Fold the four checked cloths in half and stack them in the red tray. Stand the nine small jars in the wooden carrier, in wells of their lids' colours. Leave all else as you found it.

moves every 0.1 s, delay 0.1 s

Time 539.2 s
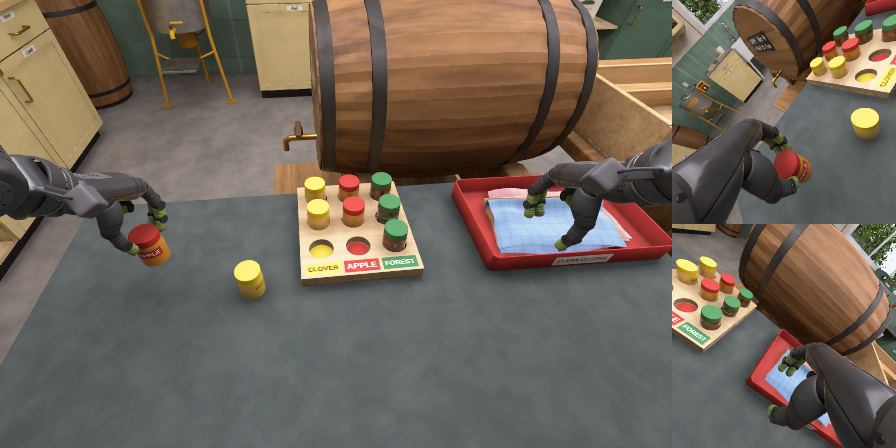C547 R579591334500600500486500599051t514513624i524579625m507580625r490541566l478540559e635555252 L430598336500600500471500404036t515480624i523429626m506429626r490457556l478458551e367555257 E497542

L537499506e513497530
L537499506e515498531
L537499506e517499531
L536499506
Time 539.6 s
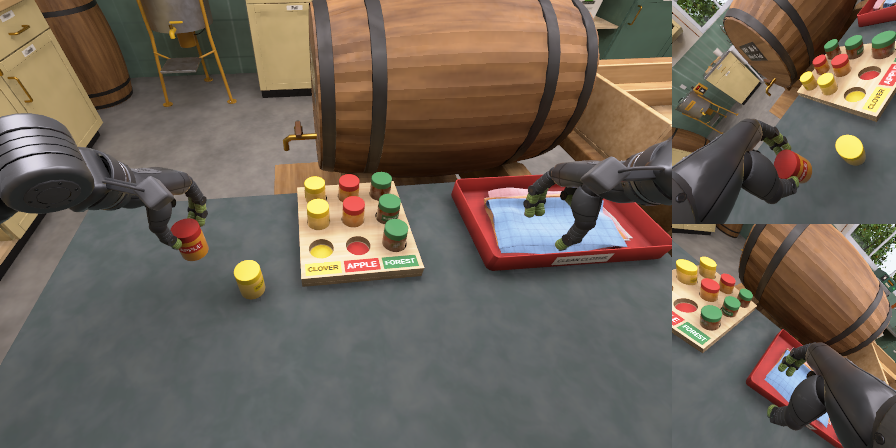C547 R579591334500600500486500599051t514513624i524579625m507580625r490541566l478540559e635555252 L445598338500600500471500404036t515480624i523429626m506429626r490457556l478458551e373554269 E497542

L537498506
L537499506
L537499506
L536499506
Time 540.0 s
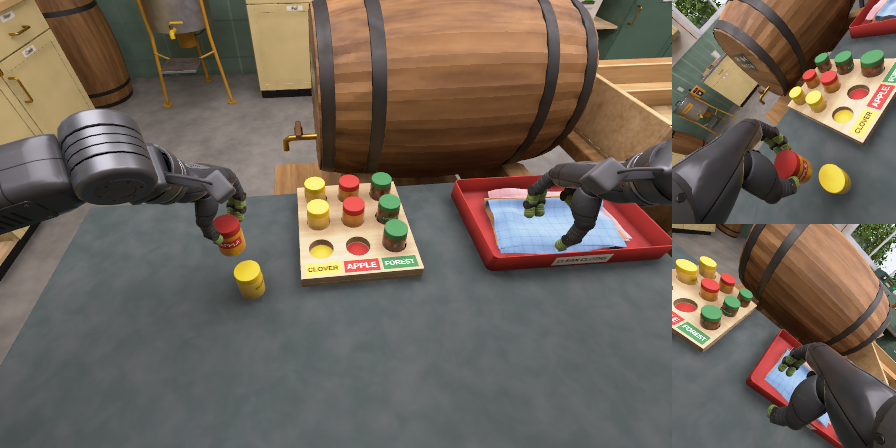C547 R579592334500600500486500599051t514513624i524579625m507580625r490541566l478540559e635555252 L458598341500600500471500404036t515480624i523429626m506429626r490457556l478458551e380555279 E497542

L536499505e525497526
L536498505e527496525
L536498506e528497524
L537498506e530498523
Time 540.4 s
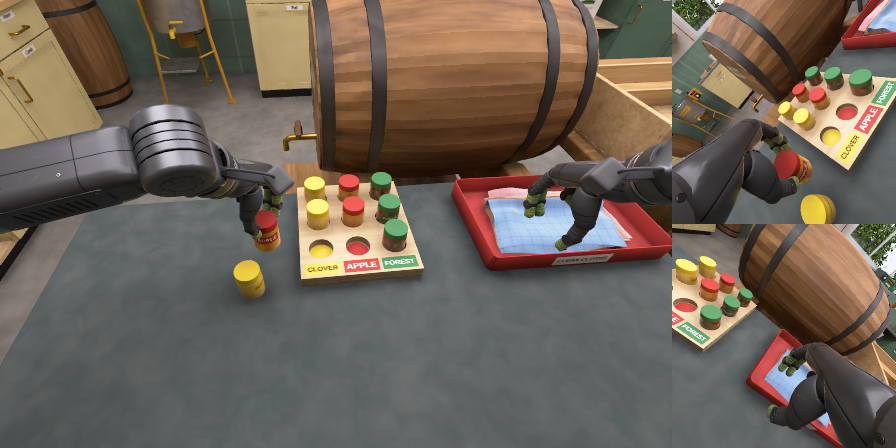C547 R579592334500600500486500599051t514513624i524579625m507580625r490541566l478540559e635555252 L473598343500600500471500404036t515480624i523429626m506429626r490457556l478458551e390554289 E497542

L536499506
L536498505
L536499505
L536498505
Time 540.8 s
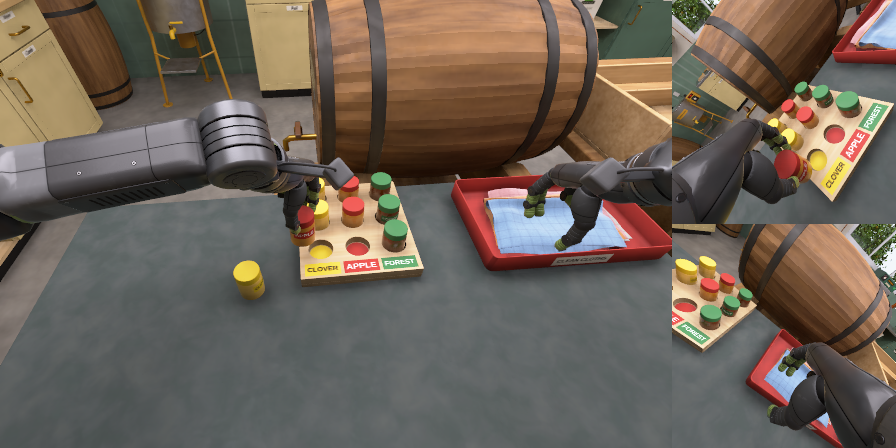C547 R579592334500600500486500599051t514513624i524579625m507580625r490541566l478540559e634555251 L488598346500600500471500404036t515480624i523429626m506429626r490457556l478458551e403554298 E497542

L536498506
L535499506e533497513
L532501505e532498511
L528503504e527501508
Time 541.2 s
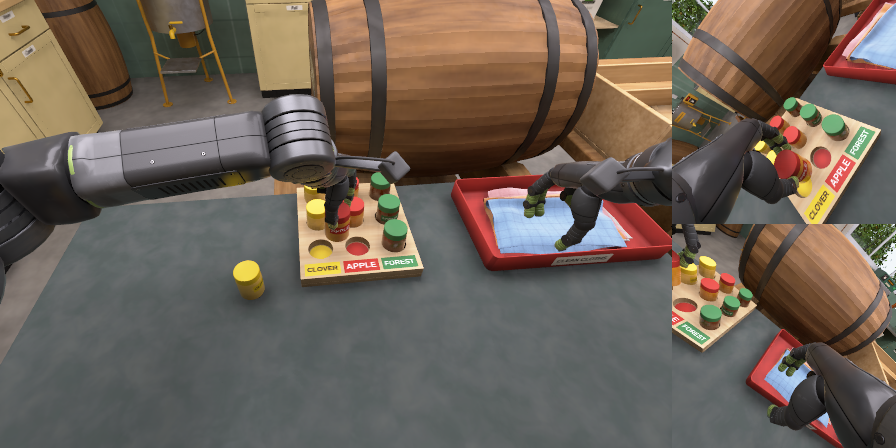C547 R579592334500600500486500599051t514513624i524579625m507580625r490541566l478540559e634555251 L502598349500600500471500404036t515480624i523429626m506429626r490457556l478458551e416554304 E497542

L520509502e519506505
L512514501e512508503
L505516500e505509501
L501515499e502508500
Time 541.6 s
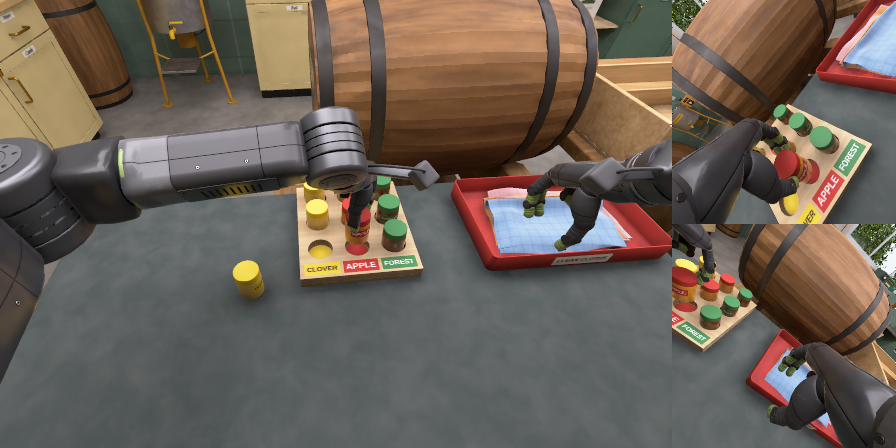C547 R579592334500600500486500599051t514513624i524579625m507580625r490541566l478540559e634555252 L510604350500600500471500404036t515480624i523429626m506429626r490457556l478458551e425556307 E497542

L499511499
L500507499
L500503499
hold
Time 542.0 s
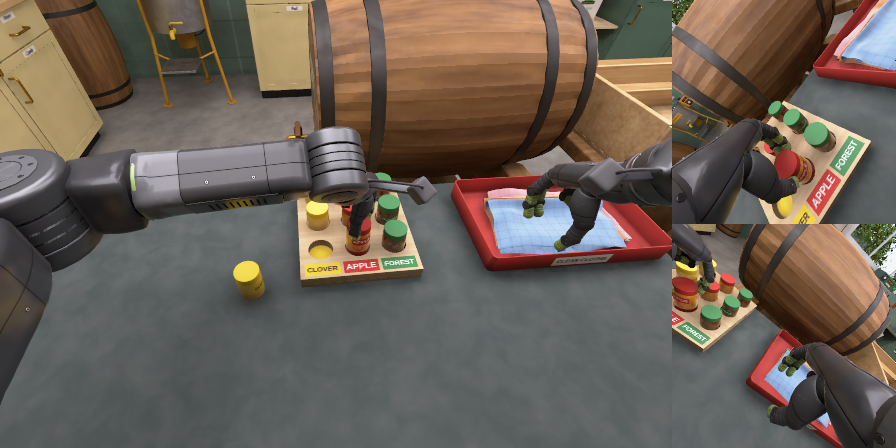C547 R579592334500600500486500599051t514513624i524579625m507580625r490541566l478540559e634555252 L510608350500600500471500404036t515480624i523429626m506429626r490457556l478458551e426558307 E497542

hold
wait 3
L498498498
hold
hold
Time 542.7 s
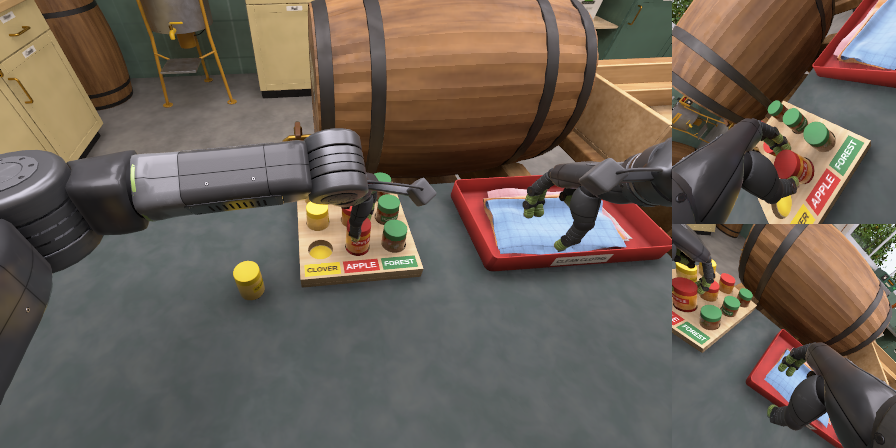C547 R579592334500600500486500599051t514513624i524579625m507580625r490541566l478540559e634555252 L510608350500600500471500404036t515480624i523429626m506429626r490457556l478458551e425559307 E497542

hold
L499499499
L499501500
L499502499
L499502499
L499502499
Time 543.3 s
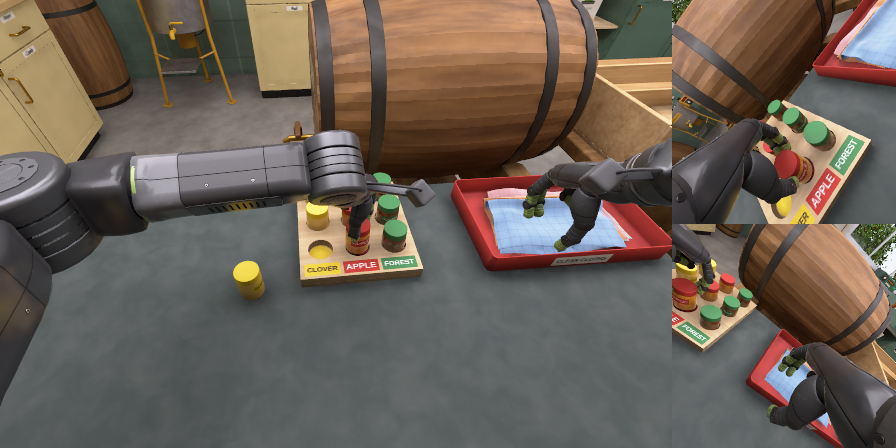C547 R579592334500600500486500599051t514513624i524579625m507580625r490541566l478540559e634555252 L510609350500600500471500404036t515480624i523429626m506429626r490457556l478458551e425559307 E497542

L499502499
L499503499
L499503499
L499504499
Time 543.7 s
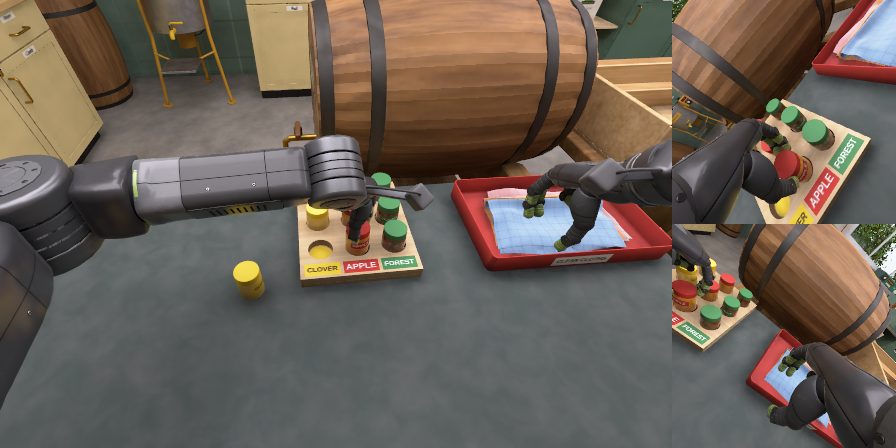C547 R579592334500600500486500599051t514513624i524579625m507580625r490541566l478540559e634555252 L510610350500600500471500404036t515480624i523429626m506429626r490457556l478458551e425560307 E497542

L499504499
L499504499
L499502499
L500501499
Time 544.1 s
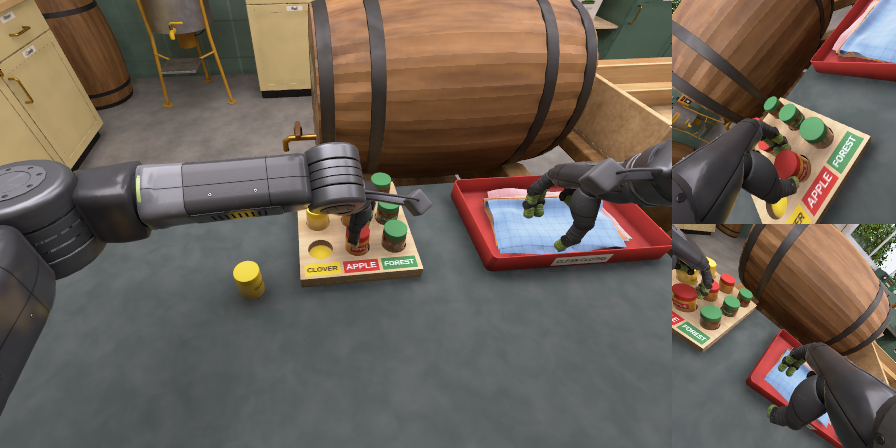C547 R579592334500600500486500599051t514513624i524579625m507580625r490541566l478540559e634555252 L510613350500600500471500404036t515480624i523429626m506429626r490457556l478458551e425561307 E497542

L500500499
hold
hold
L499500499t501489498i500505499m500506498
Lt501500500i500501500m500501500
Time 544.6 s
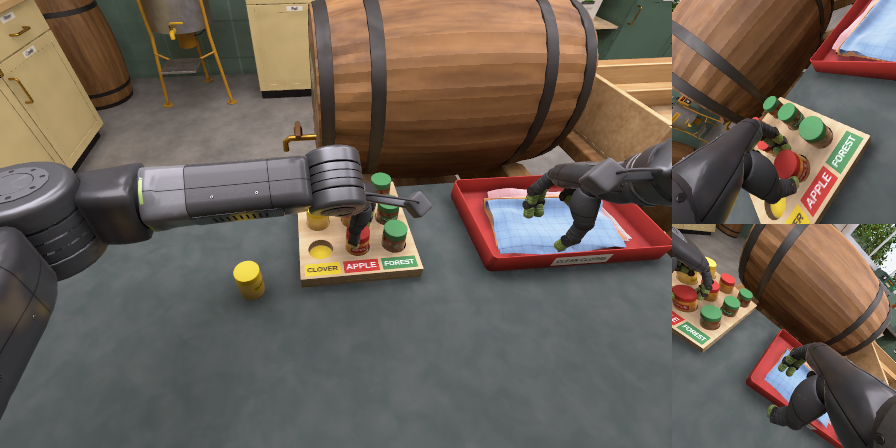C547 R579592334500600500486500599051t514513624i524579625m507580625r490541566l478540559e634555252 L510613350500600500471500404036t515480624i523429626m506429626r490457556l478458551e425562307 E497542

Lt500501500i500499500m500499500
Lt500501500i500498500m500498500
Lt500501500i500497500m500497500
Lt500502500i500497500m500497500
Lt500506500i500492500m500493500r500502504l500501503
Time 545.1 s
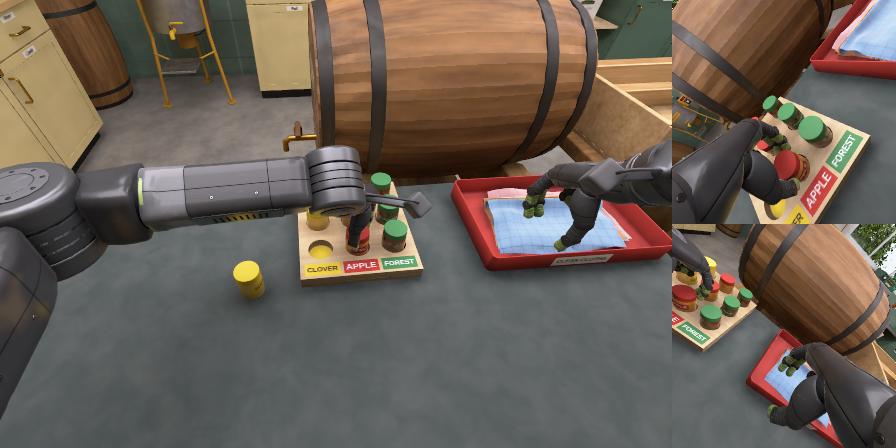C547 R579592334500600500486500599051t514513624i524579625m507580625r490541566l478540559e634555252 L510613350500600500471500404041t515483624i524427626m506426626r490457556l478458551e425562307 E497542

Lt500504500i500494500
Lt500501500r500502507l501502506
Lm500497500r500500504l500501503
Lm500498499r500500504
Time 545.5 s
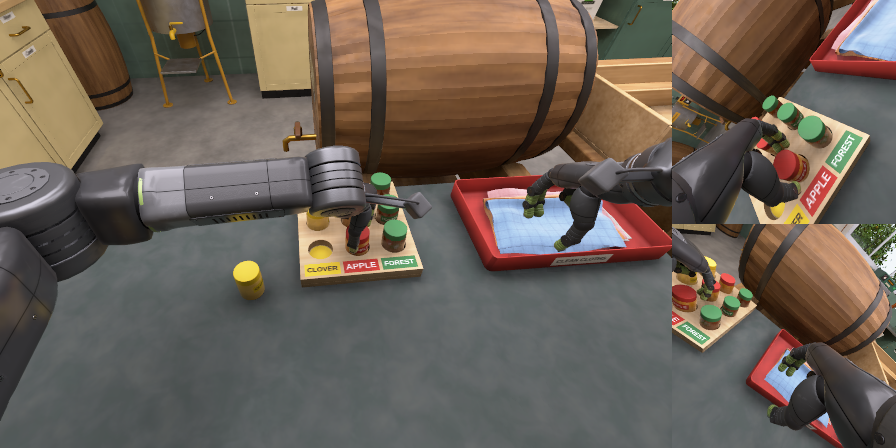C547 R579592334500600500486500599051t514513624i524579625m507580625r490541566l478540559e634555252 L510613350500600500471500404052t515487624i524420626m506420626r490459560l478460554e425562307 E497542

Ll500500502
Lr500500502
Lr500500502
Lm500500501l501500502
